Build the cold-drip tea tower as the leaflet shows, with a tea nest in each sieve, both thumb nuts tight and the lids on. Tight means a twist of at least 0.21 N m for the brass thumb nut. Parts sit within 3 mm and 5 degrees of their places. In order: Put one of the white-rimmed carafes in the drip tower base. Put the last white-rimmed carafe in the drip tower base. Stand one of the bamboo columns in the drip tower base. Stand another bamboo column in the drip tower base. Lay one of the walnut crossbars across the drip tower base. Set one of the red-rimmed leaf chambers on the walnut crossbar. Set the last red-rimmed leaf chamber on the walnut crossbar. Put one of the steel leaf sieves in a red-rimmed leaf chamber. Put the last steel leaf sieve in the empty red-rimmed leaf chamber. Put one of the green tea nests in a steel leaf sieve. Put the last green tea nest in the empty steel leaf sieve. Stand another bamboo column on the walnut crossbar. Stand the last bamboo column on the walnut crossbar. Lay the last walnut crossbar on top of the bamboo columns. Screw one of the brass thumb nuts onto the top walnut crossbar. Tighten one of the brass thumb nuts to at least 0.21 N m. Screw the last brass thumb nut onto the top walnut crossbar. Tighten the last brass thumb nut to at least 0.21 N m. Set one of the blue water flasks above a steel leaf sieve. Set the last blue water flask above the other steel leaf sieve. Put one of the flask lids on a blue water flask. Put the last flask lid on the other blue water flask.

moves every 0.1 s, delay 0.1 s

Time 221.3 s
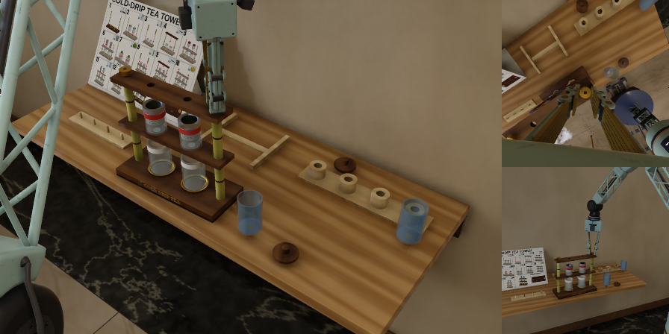C539 R479665504500600500515500401027e456497423

R500501500500541500500
R500501500500541500500
R500501500501540500500
R500501500501540500500
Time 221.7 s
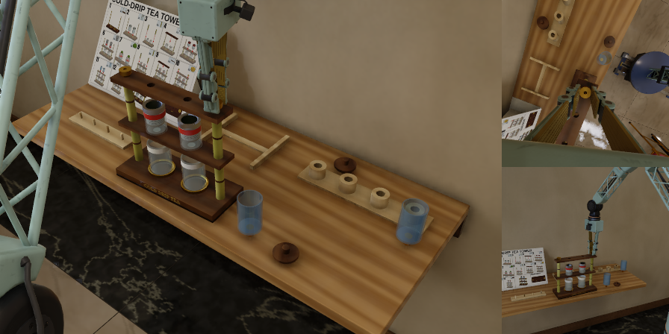C539 R479665504500600500455500411027e456497423

R500500500500540500500
R500500500500540500500
R500500500500540500500
R500500500500540500500
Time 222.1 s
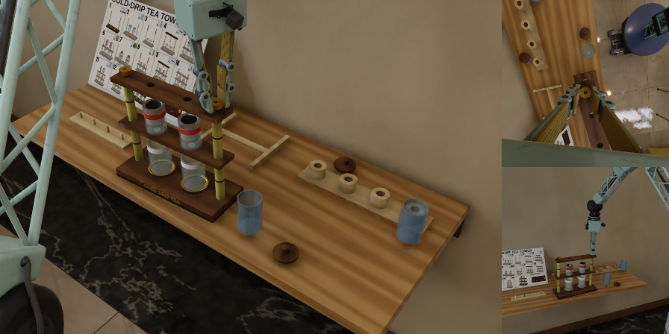C539 R479665504500600500409500459027e456497423

R500501500500539500515
R500501500500528500512
R500500500500512500500
hold
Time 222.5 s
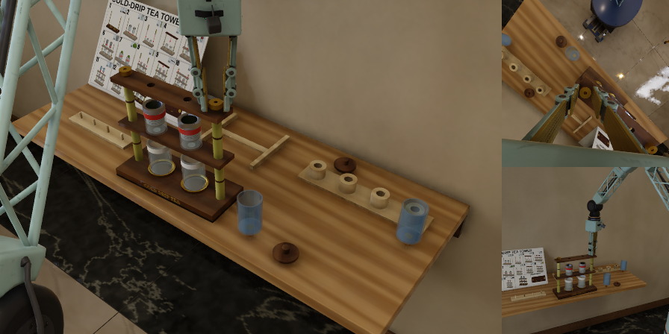C539 R479665504500600500400500504041e456497423

hold
hold
R500500500500482500500
R500500501500465500500
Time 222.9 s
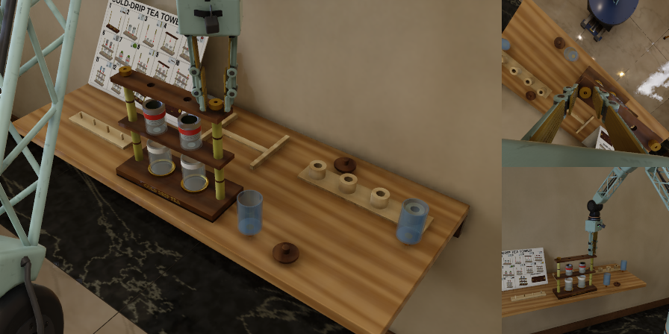C539 R479665504500600500400500506039e456497423

R500500501500459500500
R500500500500460500500
R500500499500460500500
R500500500500460500500
